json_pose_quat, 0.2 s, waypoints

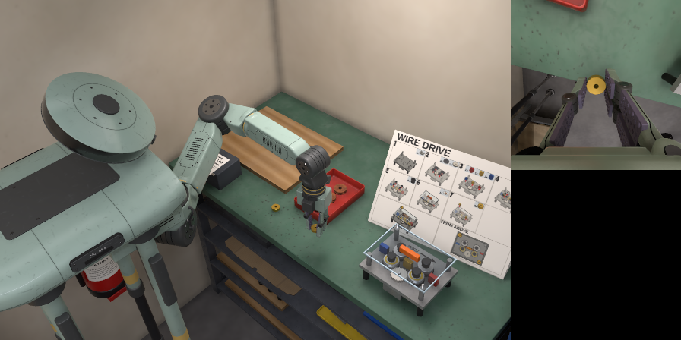R 572 -194 114, -1 0 -100, 34 -94 0, 26. Camera -169 -1031 1335, 42 62 -66, 77 -63 -10
{"arm": {"position": [0.572, -0.194, 0.114], "rotation": [0.002, -0.985, -0.171, 0.002], "gripper": 0.026}}

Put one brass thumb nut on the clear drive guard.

{"arm": {"position": [0.580, -0.248, 0.129], "rotation": [-0.002, -0.984, -0.180, -0.001], "gripper": 0.018}}
